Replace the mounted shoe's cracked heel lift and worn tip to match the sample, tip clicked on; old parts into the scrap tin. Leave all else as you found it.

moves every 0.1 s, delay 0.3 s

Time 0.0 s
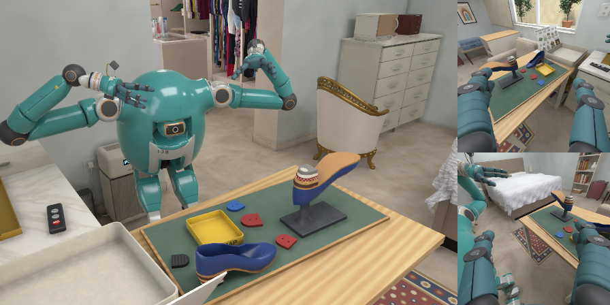C525 R430582535595530504503504400126t500425646i512574647m488574647e316612526 L522574577493529404401511511126t500575645i512426647m488426647e565619649

hold
B503502501
B511506504
B523512509
B534518513
B544524516
B550528518
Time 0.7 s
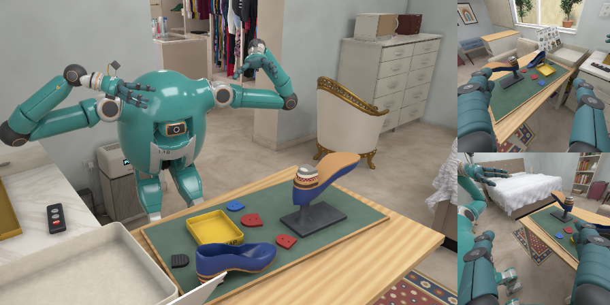C525 R433582534595529505504504400126t500425646i512574647m488574647e318612524 L524574576494528404401511510126t500575645i512426647m488426647e566619648

B554530520
B556531521
B556530521
B552529519
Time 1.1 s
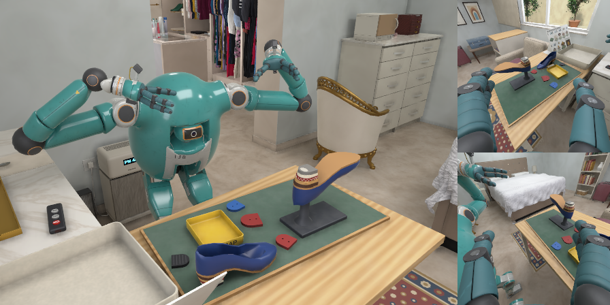C525 R456582521595530510509504400126t500425646i512574647m488574647e339612508 L545574568498529404401511505126t500575645i512426647m488426647e581619643

B547526517
B539521514
B529516511
B518510507
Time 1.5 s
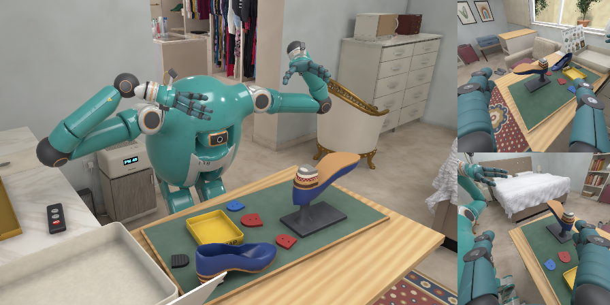C525 R487582506594530516515504401126t500425646i512574647m488574647e374612483 L573574559505529404401511498126t500575645i512426647m488426647e606619636

B508504503
hold
hold
hold
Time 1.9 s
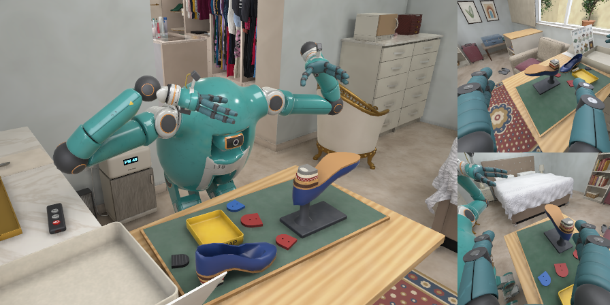C525 R498582501594530518518504402126t500425646i512574647m488574647e385612476 L583574556507529404401510496126t500575645i512426647m488426647e613619634

hold
hold
hold
hold
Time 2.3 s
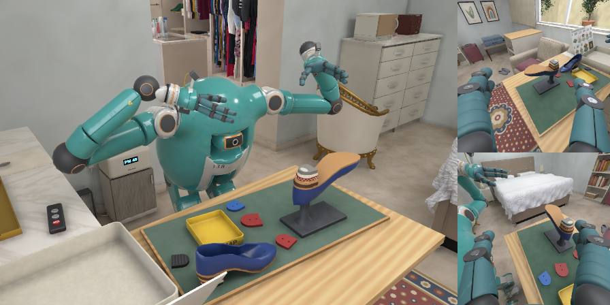C525 R497582502594530518518504402126t500425646i512574647m488574647e386612476 L581574557507529404401511496126t500575645i512426647m488426647e613619634

R501498494501500500500t500508500i500492500m500492500
R503497487502500499500t500512500i500488500m500488500
R507495476504499499500t500511500i500489500m500489500
R512494467506498500500t500508499i500490499m500490499
R519496465506496502500t500507500i500489500m500489500e504476495
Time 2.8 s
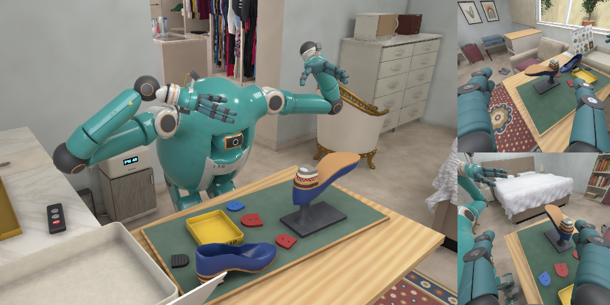C525 R497582501594529518518504402126t500427646i512571647m488571647e386612476 L582574556507529404401511496126t500575645i512426647m488426647e614619634

R523500468505495503500t500506500i500489500m500489500e507471493
R525501470504495504500t500506500i500488500m500488500e514472488
R525503476503495504500t500507500i500489500m500489500e522481483
R525505484502495505500t500508500i500489500m500489500e532495478
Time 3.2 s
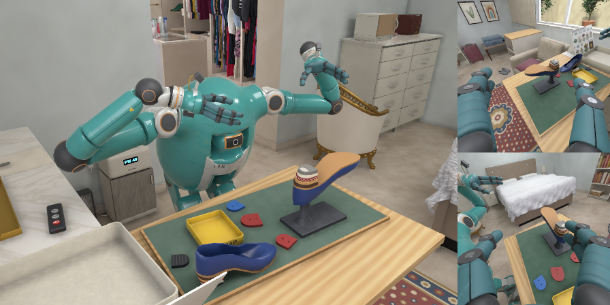C525 R502580489593528524521512403098t500440646i512556647m488556647e388607474 L582574556507529404401511496126t500575645i512426647m488426647e614619634

R526507490501494506500t500508500i500490500m500490500e539509474
R527507491501494506500t500509500i500495500m500495500e544511475
R533510493500492509500t500509500i500496500m500496500e554508475
R544513497498489513500t500509500e567498476
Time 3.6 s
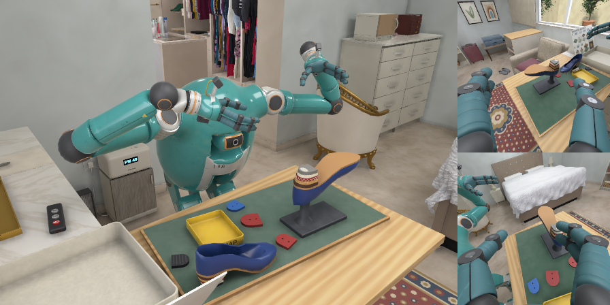C525 R513581479589533533528518406077t500449646i512542647m488542647e397600467 L582574556507529404401511496126t500575645i512426647m488426647e614619634

R553517503494487517500t500501499i500496499m500496499e579489480
R554520508490486520500t500512498i500488498m500488498e582481489
R549522512487486522500t500502500i500498500m500498500
R543521512484487523500t500502501i500503501m500503501
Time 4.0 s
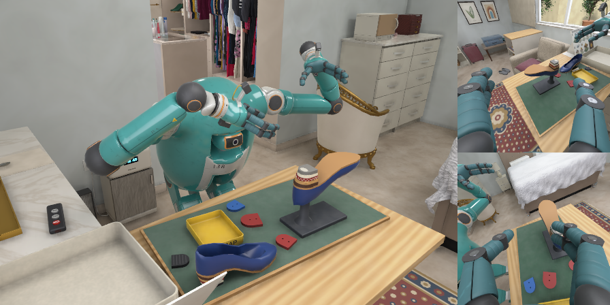C525 R527585476578544544538522410060t500459646i512536647m488536647e421603456 L581574556507529404401511496126t500575645i512426647m488426647e614619634

R536522507480488525500t500498501e570460517
R528519501476490525500i500503500m500503500
R518515494475493524500
R510511487475496522500e540468528
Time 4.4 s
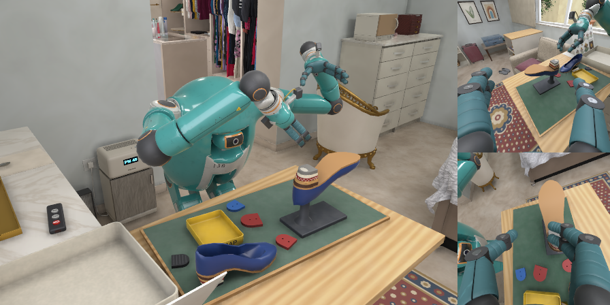C525 R548595480550573547549521416051t500464645i512532646m488532646e456593455 L582574556507529404401511496126t500575645i512426647m488426647e613619634

R504510484477498518500e528468525
R500511484481500513500e515476518
R499512488487501509500e506487511
R499511493493501504500e502494504
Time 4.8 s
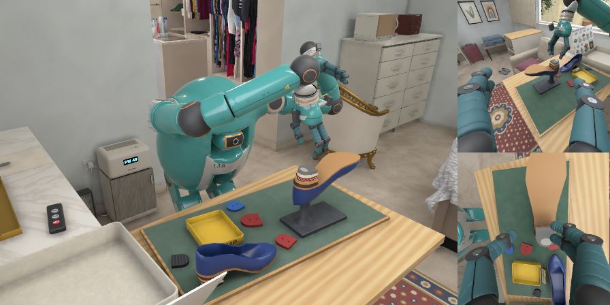C525 R556603478514597521554510417054t500464646i512535647m488535647e480577467 L582574556507529404401511496126t500575645i512426647m488426647e613619634

R500508498e500495501
R500505499500500500500e497500499
hold
R500501500
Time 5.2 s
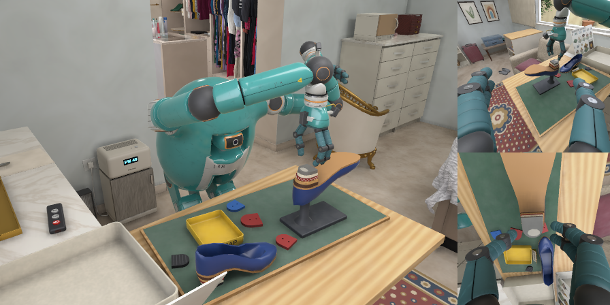C525 R556608472500600500553500415054t500464646i512535647m488535647e484570472 L582574556507529404401511496126t500575645i512426647m488426647e614619634

hold
hold
hold
R497504501500499500500
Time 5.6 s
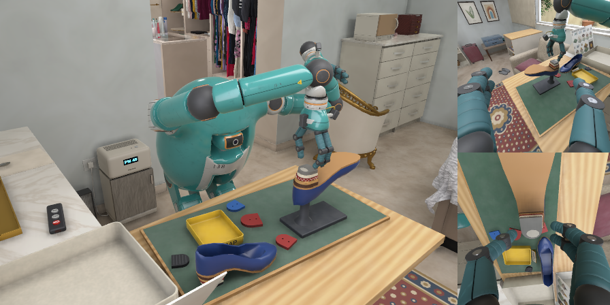C525 R556609472500600500553500415054t500464646i512535647m488535647e483570472 L582574556507529404401511496126t500575645i512426647m488426647e614619634

R495508501500498500500
R496512500
R498514500
R499513500
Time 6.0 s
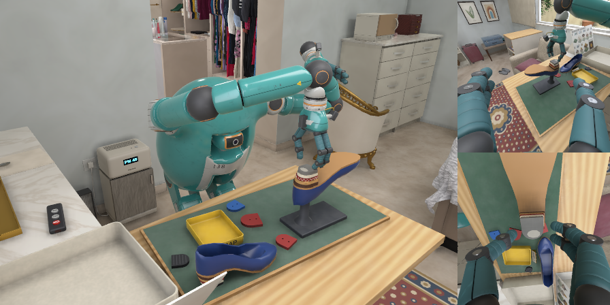C525 R555610472500600500554500416054t500464646i512535647m488535647e483570471 L582574556507529404401511496126t500575645i512426647m488426647e614619634

R500510500
hold
R500503500
hold
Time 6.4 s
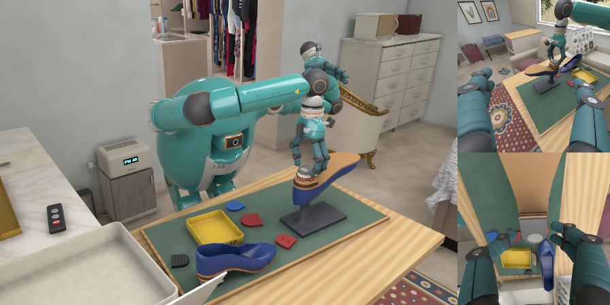C525 R554616472500600500555500416054t500464646i512535647m488535647e481573469 L582574556507529404401511496126t500575645i512426647m488426647e614619634

R500501500
hold
hold
Rt500509500i500492500m500492500
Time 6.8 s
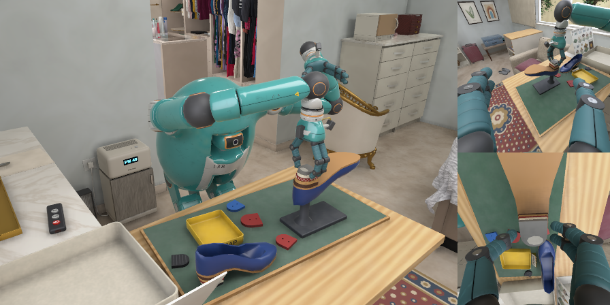C525 R554617472500600500555500416054t500464646i512535647m488535647e481574469 L582574556507529404401511496126t500575645i512426647m488426647e614619634

Rt500512500i500488500m500488500
Rt500513500i500488500m500488500
Rt500505499i500496500m500496500
Rt500511496i500493498m500494498
Rt500521491i500484494m500486495
Rt500529488i500478492m500480493
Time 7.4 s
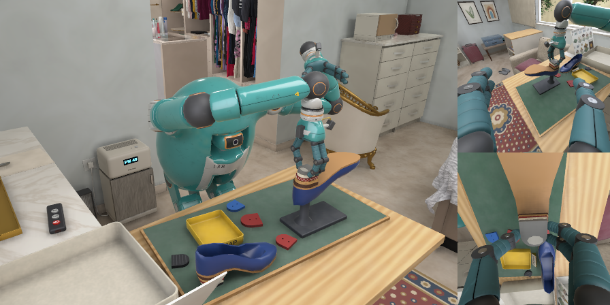C525 R554617472500600500555500416039t500471647i512528647m488527647e481574469 L582574556507529404401511496126t500575645i512426647m488426647e614619634

Rt500527489
R500499500t500528489i500477493m500480494
R500497500
R500495500
R500493500
R500492500
R500496500
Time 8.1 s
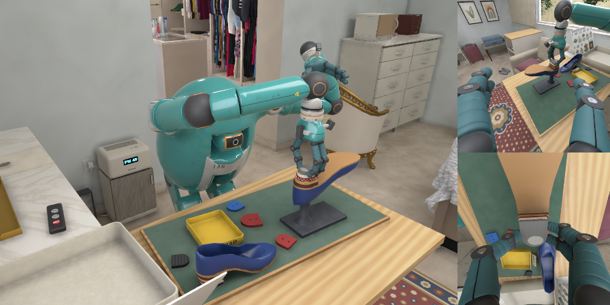C525 R554617472500600500555500416036t500473645i512527646m488525646e481574469 L582574556507529404401511496126t500575645i512426647m488426647e614619634

hold
hold
hold
R500495501t500524491i500481494m500483494 L504501499499501503500t500492500i500509500m500509500
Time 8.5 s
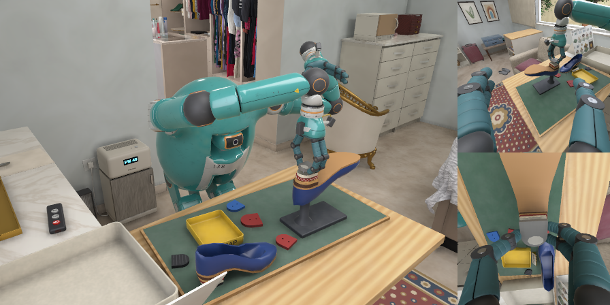C525 R554615472500600500555500416036t500473645i512527646m488525646e481573469 L582574556507529404401511496126t500575645i512426647m488426647e614619634

R498490500499500500500t500521492i500483495m500485495 L510504496499503507500t500488500i500512500m500512500
R487488499497500496500t500519494i500485496m500487496 L517508490499507513500t500489500i500511500m500511500
R475489497495501491500t500518495i500486496m500488497e460492484 L521511482499511517500t500491500i500511500m500511500
R464493494491501487500t500517495m500489497e442493480 L517513471499515518500t500493500i500511500m500511500
R459498494489501484500t500516495i500487496e433497481 L512514463500518517500t500494500i500511500m500511500
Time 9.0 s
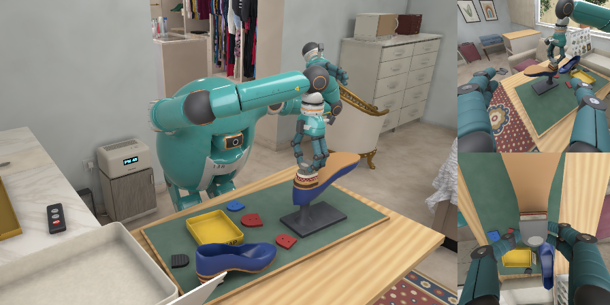C525 R553612472501600499555499416036t500473645i512527647m488526646e478571468 L585575555502528404400504499112t500566646i512436647m488436647e613626633

R455504495489501485500i500488497m500490498 L504513456502520514500t500494500i500511500m500511500
R452509496490501488500t500515496 L494512449504522510500t500494500i500511500m500511500
R450515495495502496500 L483510445505523506500t500493500i500511500m500511500
R449519493501502505500t500514496m500490497 L475507445505522501500t500492500i500509500m500509500e516477454
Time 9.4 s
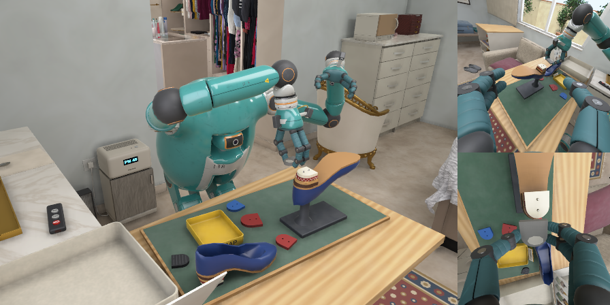C525 R540609470518597487552479417037t500473645i512527646m488526646e459569462 L590580544476525406404480519093t500557646i512448647m488448647e611634629

R450526492506502511500 L468505447506521497500t500491500i500505500m500505500e515472446
R453532492509502513500 L464504450507520494500t500491500i500503500m500503500e510471438
R457538493511502513500 L460504453508520491500t500491500e504471432
R463544494512502512500i500489497m500491498 L457505455508519488500t500500499i500504499m500504499e496471427
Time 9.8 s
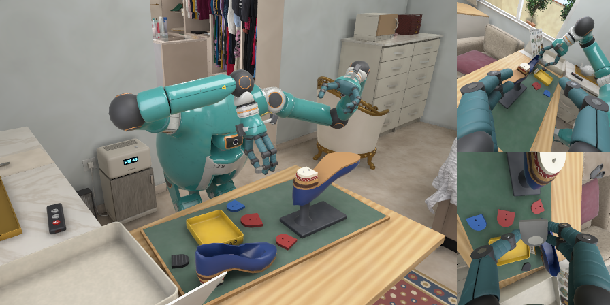C525 R519615467525594479548469418037t500473645i512527647m488526647e434573459 L584585522444527422418469548072t500549646i512460647m488460647e617628613

R472547495510502510500 L457508458509518484500t500496499i500507499m500507499e487471424
R481546496507502506500 L457511460510517480500t500498500i500501500m500501500e479465425
R488541498504501504500 L461515463511516476500t500491499i500503500m500503500e472463431
R493534499 L467518466511514473500t500499500i500497500m500497500e467460439
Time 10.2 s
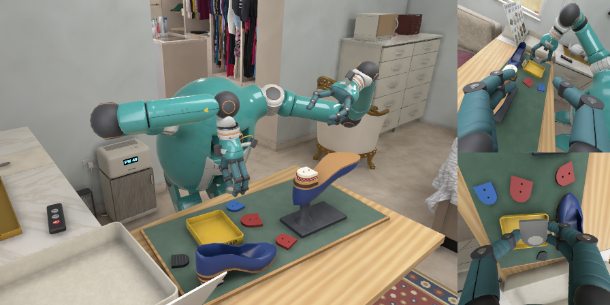C525 R501631465507600493549490413037t500473645i512527646m488526646e423579459 L567588502428543445431471567060t500540646i512463647m488463647e619616585

R497524500 L477521468512512470500i500497500m500497500e461459445
R499515500 L487523471512510467500e460455456
R500507500 L497522476511508467500e464451471
R500504500e500500500 L506520481510505468500e466452481
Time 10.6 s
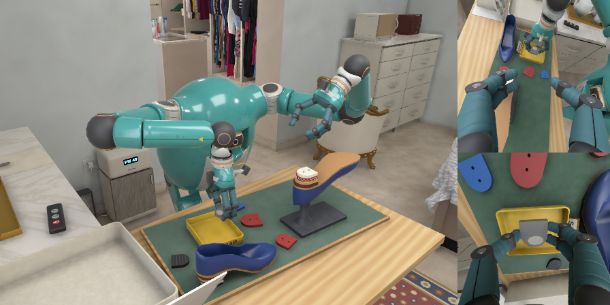C525 R494649463500600500548500412037t500473645i512528646m488526646e420585459 L551594486437572472441480578052t500535645i512467646m488467646e608601555

Re500497500 L511517485508503472500e470462488
L511518489506502478500e477475492
L508515493503501485500e486487495
L504511497501500492500e494494498
